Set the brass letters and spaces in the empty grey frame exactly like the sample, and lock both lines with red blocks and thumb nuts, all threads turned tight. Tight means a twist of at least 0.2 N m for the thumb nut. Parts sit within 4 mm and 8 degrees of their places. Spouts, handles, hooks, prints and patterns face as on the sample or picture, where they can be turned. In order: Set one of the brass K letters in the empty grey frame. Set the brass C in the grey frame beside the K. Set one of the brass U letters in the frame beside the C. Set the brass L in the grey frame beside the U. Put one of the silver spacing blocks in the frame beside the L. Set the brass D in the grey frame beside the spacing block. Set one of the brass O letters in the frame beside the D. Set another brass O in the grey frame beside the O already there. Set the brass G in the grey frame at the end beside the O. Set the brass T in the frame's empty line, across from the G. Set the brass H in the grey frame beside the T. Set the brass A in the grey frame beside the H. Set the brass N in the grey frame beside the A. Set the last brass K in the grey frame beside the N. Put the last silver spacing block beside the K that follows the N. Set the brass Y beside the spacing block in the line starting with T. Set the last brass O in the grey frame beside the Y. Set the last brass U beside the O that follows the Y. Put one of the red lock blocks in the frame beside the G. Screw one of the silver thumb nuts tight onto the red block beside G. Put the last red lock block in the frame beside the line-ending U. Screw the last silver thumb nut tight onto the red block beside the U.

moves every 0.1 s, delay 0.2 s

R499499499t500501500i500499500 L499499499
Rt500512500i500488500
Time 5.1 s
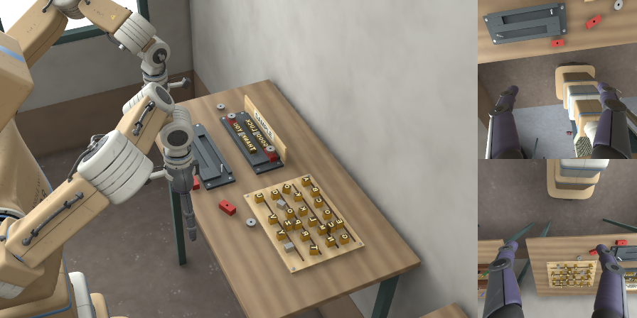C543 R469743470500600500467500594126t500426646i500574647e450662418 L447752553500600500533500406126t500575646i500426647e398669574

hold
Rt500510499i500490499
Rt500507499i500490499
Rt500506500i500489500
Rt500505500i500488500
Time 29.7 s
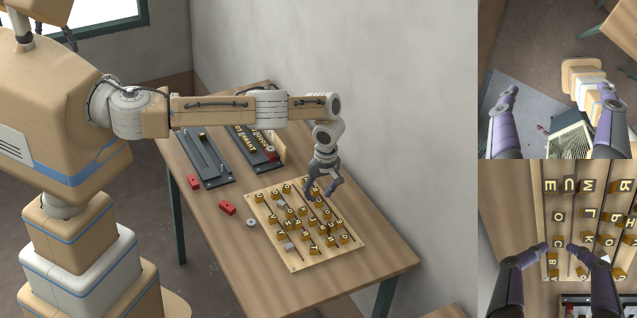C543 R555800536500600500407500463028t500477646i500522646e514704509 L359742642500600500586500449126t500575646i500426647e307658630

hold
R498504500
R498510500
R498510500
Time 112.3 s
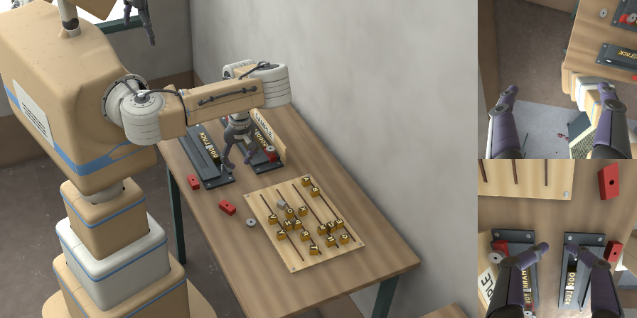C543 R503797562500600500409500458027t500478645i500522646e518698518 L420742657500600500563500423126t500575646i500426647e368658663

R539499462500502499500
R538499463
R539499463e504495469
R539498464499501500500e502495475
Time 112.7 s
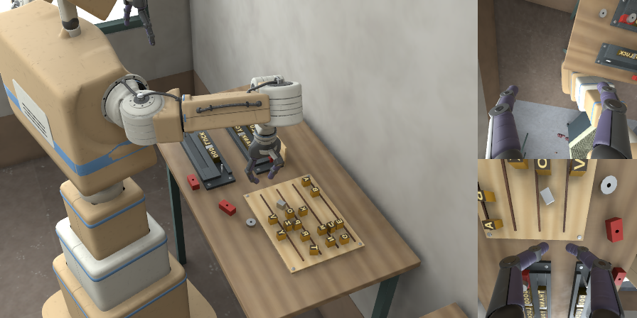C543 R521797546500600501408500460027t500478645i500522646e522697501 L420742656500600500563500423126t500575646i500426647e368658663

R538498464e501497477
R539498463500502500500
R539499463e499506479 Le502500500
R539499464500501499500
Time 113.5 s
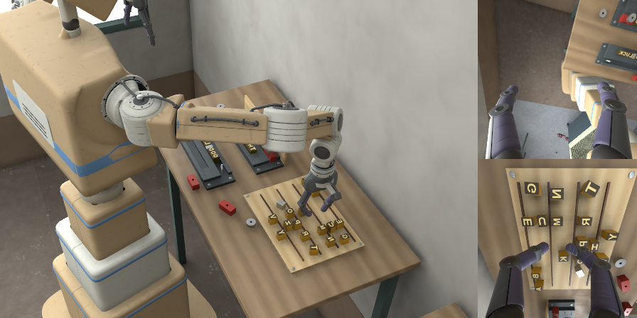C543 R555797516499600501407500463027t500478645i500522646e521698483 L420742656500600500563500423126t500575646i500426647e368658663

R526503475499501499500
R519504482
R512503488
R505502494
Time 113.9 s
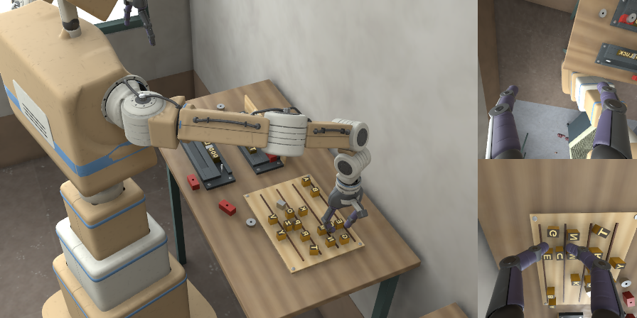C543 R568799505499600500407499464027t500478645i500522646e522703487 L420742656500600500563500423126t500575646i500426647e368658663

R501501498
hold
R498498500
hold
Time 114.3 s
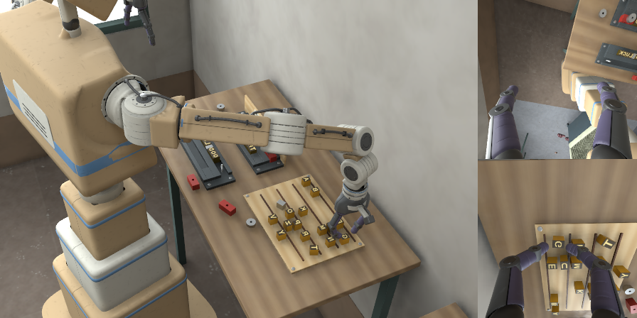C543 R570800503500600500407500464027t500478645i500522646e522704489 L420742656500600500563500423126t500575646i500426647e368658663

hold
hold
R497498500
R496498501
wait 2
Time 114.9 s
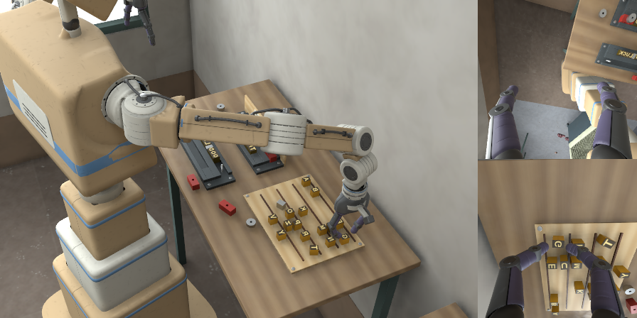C543 R569800503500600500407500464027t500478645i500522646e522704488 L420742656500600500563500423126t500575646i500426647e368658663

hold
R499500500i500499500
R501502501t500505499i500492498
R500504501t500501500i500497499
R499504500t500507498i500490497
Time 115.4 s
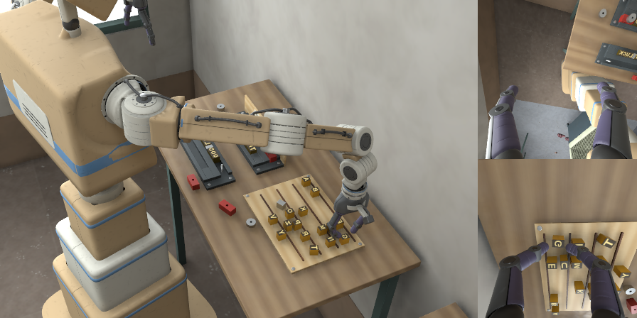C543 R570801503500600500407500464024t500479645i500520646e522705490 L420742656500600500563500423126t500575646i500426647e368658663

R499502500t500499501i500503501
R500501501i500505502
R502501501i500507503
R503501501i500507503
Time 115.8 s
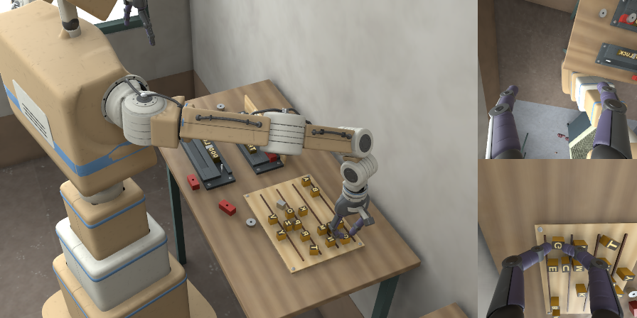C543 R570802504500600500407500464019t500481646i500516644e522706492 L420742656500600500563500423126t500575646i500426647e368658663

R504502502i500506503
R504502502i500505503
R503502502
R501502501
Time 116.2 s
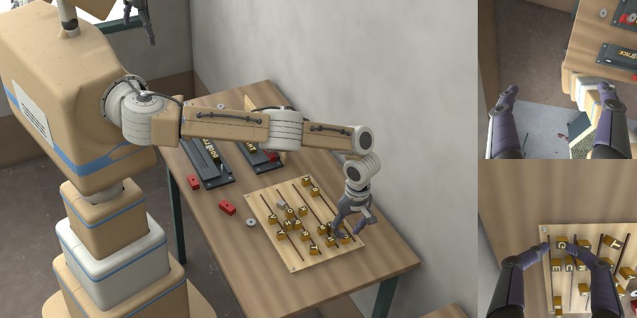C543 R572802504499600500407499464027t500480646i500523646e521709497 L420742656500600500563500423126t500575646i500426647e368658663

R499501500
R497500499i500498502
R496500499
R495501498i500498501
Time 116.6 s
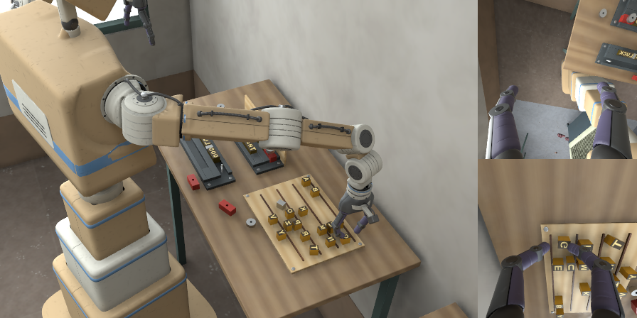C543 R572801504499600499407499464028t500480646i500524647e521708497 L420742656500600500563500423126t500575646i500426647e368658663

R495501499i500498501
hold
Ri500501501
hold
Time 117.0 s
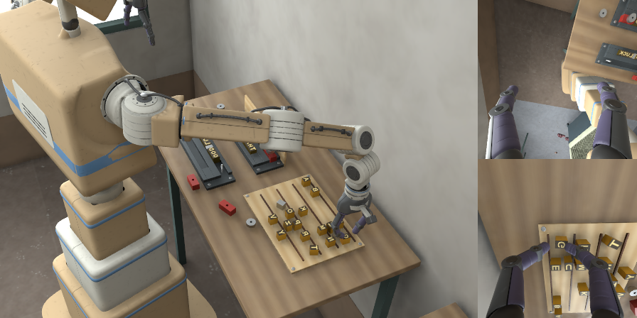C543 R571801504500600499407499464023t500479646i500519647e521707494 L420742656500600500563500423126t500575646i500426647e368658663

R499500500i500502500
R499498500
R498495499i500502500
R494494498i500502500
R490494497i500501500
R491496497i500499499
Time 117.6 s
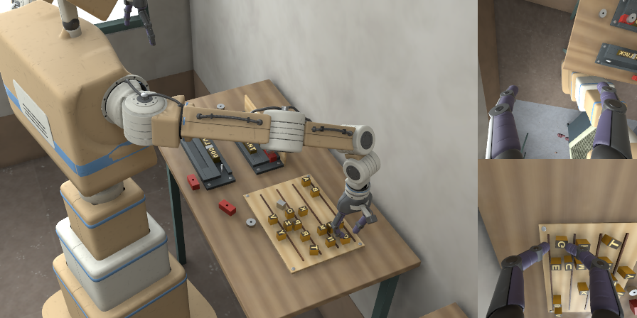C543 R571800504500600500407500464025t500479646i500521647e522705492 L421742656500600500563500423126t500575646i500426647e368658663

hold
hold
hold
R500501501
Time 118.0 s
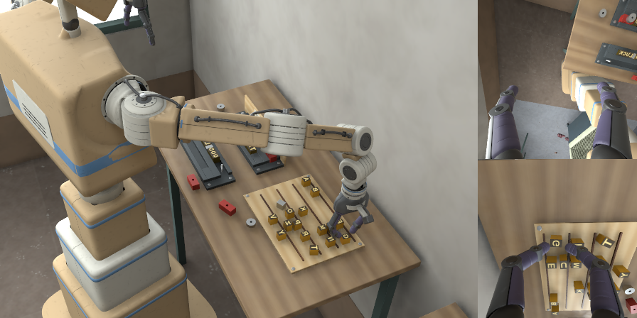C543 R569800503500600500407500464024t500479646i500520646e522704488 L420742656500600500563500423126t500575646i500426647e368658663

R502504501500499500500
R501505501
R499504500
R499502500
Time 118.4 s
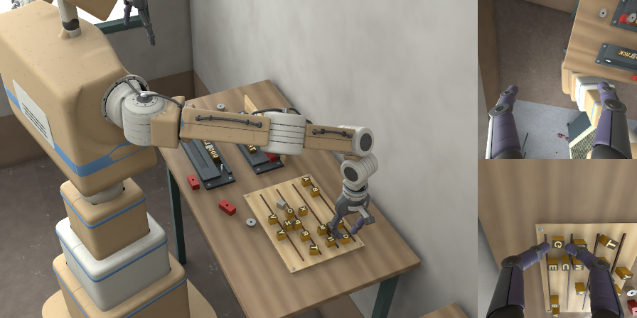C543 R570802504500600500407500463024t500479646i500520646e522706491 L420742656500600500563500423126t500575646i500426647e368658663

R500501501
R502500501
R504499502e498512519
R503497502e498509516
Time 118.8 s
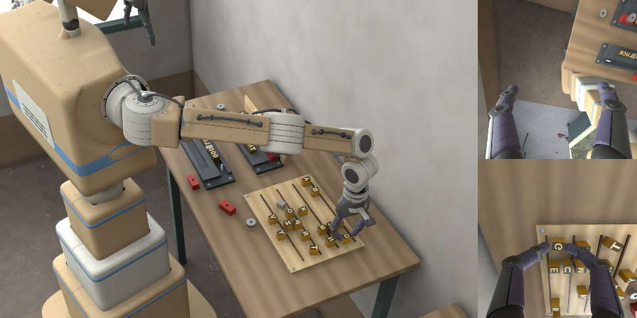C543 R571803504500600500407500463024t500479646i500520646e521708494 L420742656500600500563500423126t500575646i500426647e368658663

Re499505510
R497496500
R495496499
R495496499
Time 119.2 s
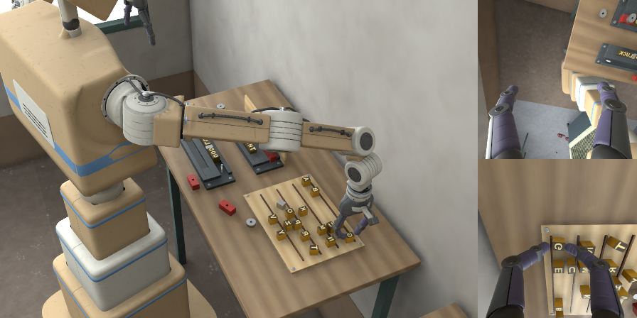C543 R572803505500600500407500463024t500479646i500520646e521710497 L420742656500600500563500423126t500575646i500426647e368658663

R495497498
hold
hold
R497498500
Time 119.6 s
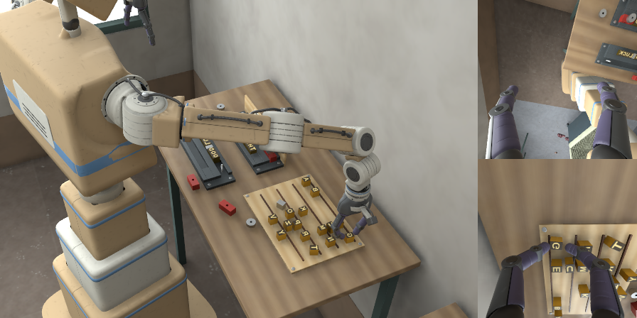C543 R572802504500600500407500463025t500479646i500520646e521709495 L420742656500600500563500423126t500575646i500426647e368658663

hold
hold
R499498500500502500500t500498500i500502500
R500499501500503500500
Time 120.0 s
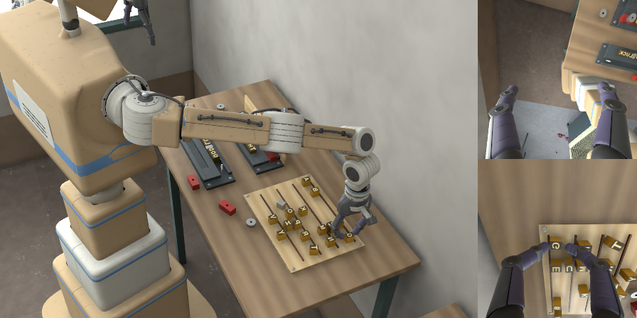C543 R571802504500600500407500463025t500479646i500520646e521708495 L420742656500600500563500423126t500575646i500426647e368658663

R499501501
R497503500500501500500
R497503499
R497501500
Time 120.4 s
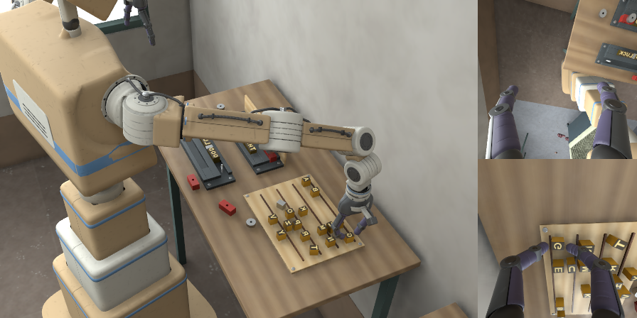C543 R572803505500600500406500466028t500477646i500522646e521711497 L420742656500600500563500423126t500575646i500426647e368658663

hold
hold
hold
R498498499t500505500i500496500
hold
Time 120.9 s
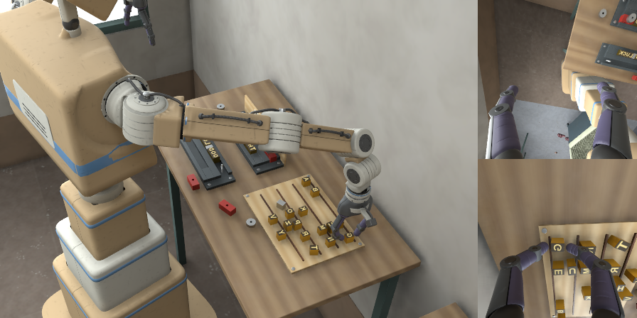C543 R572804505499600500406499466028t500477646i500522646e521711498 L420742656500600500563500423126t500575646i500426647e368658663

Rt500505500i500496500
Rt500501500i500499500
Rt500505498i500493498
Rt500510496i500485495
Rt500514494i500480491
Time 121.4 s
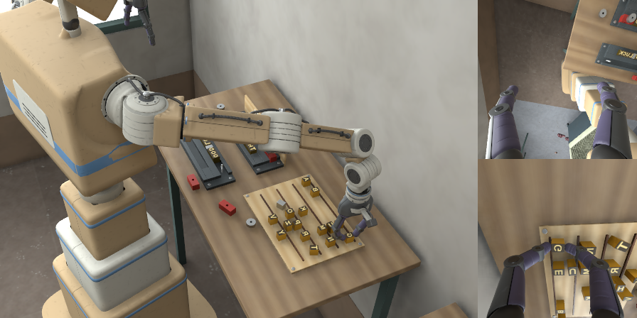C543 R572804505500600500406499466020t500482646i500519646e521712498 L420742656500600500563500423126t500575646i500426647e368658663

R497498500i500481492
R496493501i500481492
R494485502t500513495
R487479507
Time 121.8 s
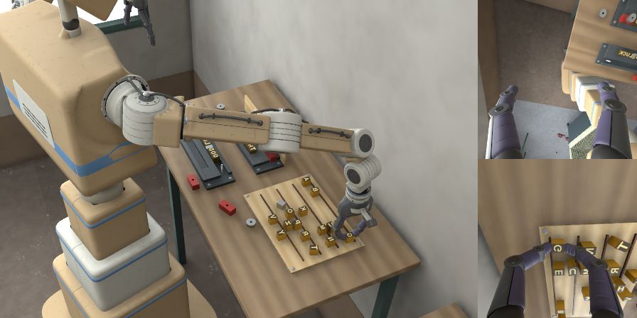C543 R572804505499600500406499466017t500484645i500517646e521711498 L420742656500600500563500423126t500575646i500426647e368658663

R477477516
R468479524500499500500
R461484530
R457489534500498500500
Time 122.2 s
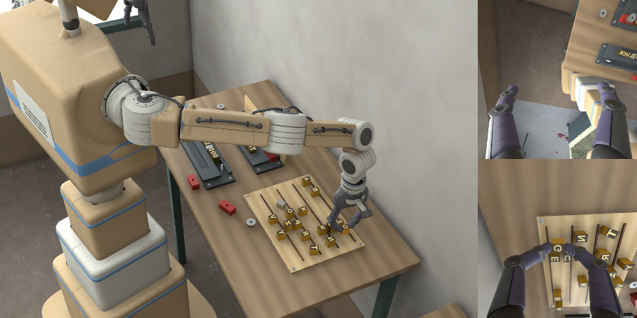C543 R566796509500600500406500466016t500484645i500517646e522702486 L420742656500600500563500423126t500575646i500426647e368658663

R456494535
R456498535
R456499535501499502500
R456499535501498501500
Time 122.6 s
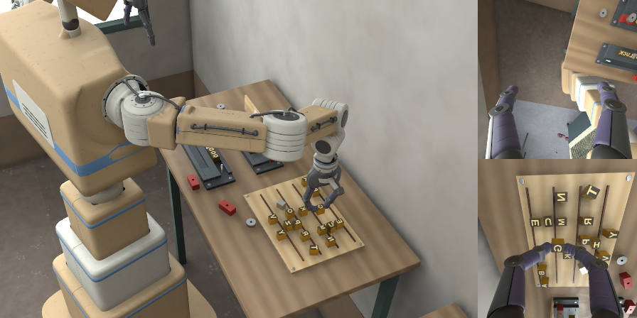C543 R549793523501600499406501465016t500484645i500517646e521700483 L420742656500600500563500423126t500575646i500426647e368658663

R457498534
R457499534500499501500e502500530
R457499535500499501500e501495535
R458498534500499501500e499496537
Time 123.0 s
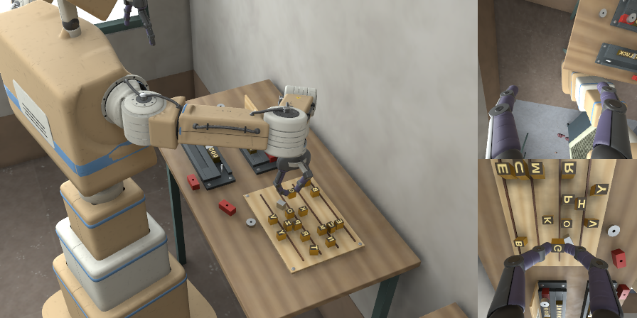C543 R530793538501600500407501463016t500484645i500517646e522701492 L420742656500600500563500423126t500575646i500426647e368658663

R458498534500499501500e497502538
R458499533500499501500e494499541
R458498533500499500500e491497542
R458498534501498500500e488498543
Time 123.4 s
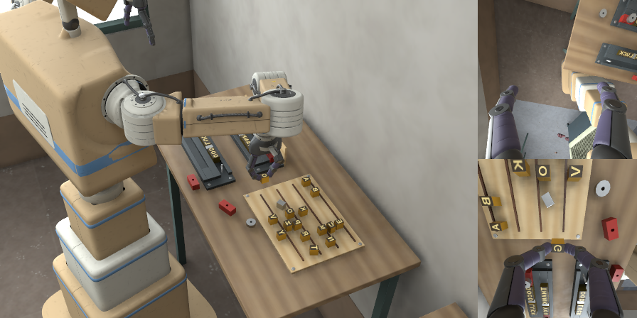C543 R512794553500600500408500461016t500484645i500517646e520701508 L420742656500600500563500423126t500575646i500426647e368659663

R458500533e485504542
R460500532e481503544
R462502530500499501500e479498541
R469506524e480499534
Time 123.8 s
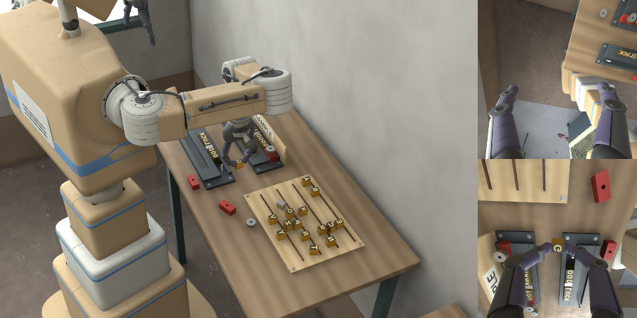C543 R494793567500600500409500460016t500484645i500517646e514701527 L420742657500600500563500423126t500575646i500426647e368658663

R480511515
R491512507
R497511500
R499506499
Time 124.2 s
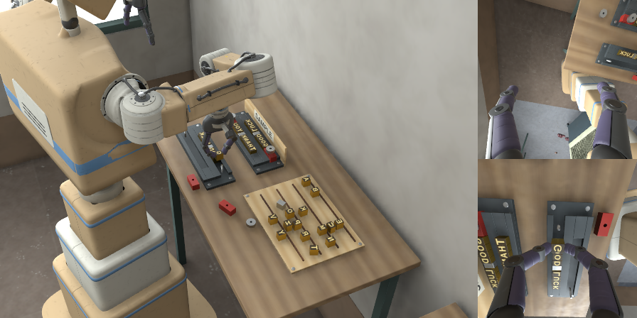C543 R483797577500600499409500459016t500484645i500517646e507702537 L420742657500600500563500423126t500575646i500426647e368658663

hold
hold
R500498498
hold
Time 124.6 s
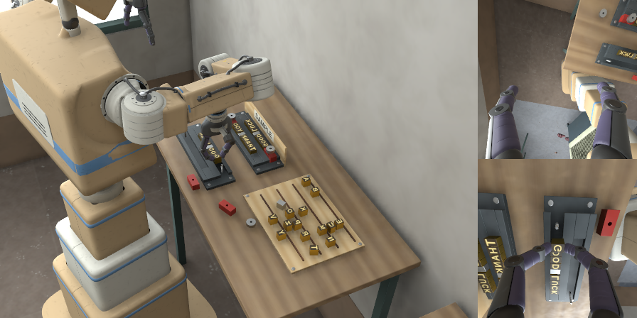C543 R482800577500600500409499459016t500484645i500517646e507704537 L420742657500600500563500423126t500575646i500426647e368658663

hold
hold
hold
hold
hold
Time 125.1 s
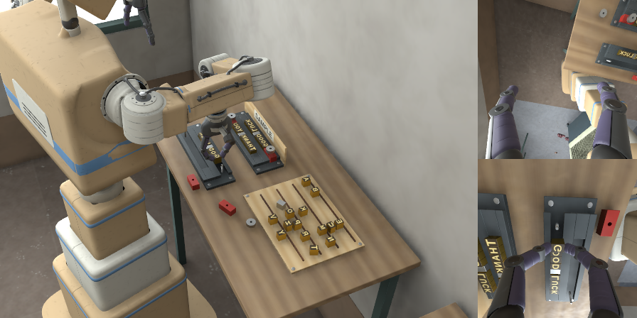C543 R482800577500600500409500459016t500484645i500517646e507704537 L420742657500600500563500423126t500575646i500426647e368658663

hold
R501499498
hold
R501499498
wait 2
R499500500
R499502501500501499500
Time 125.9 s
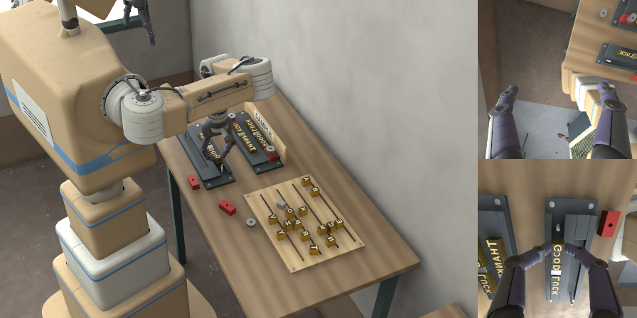C543 R483800577500600500409500459016t500484645i500517646e507704537 L420742657500600500563500423126t500575646i500426647e368658663

R499503500
R500503499500501500500
R500502499
hold
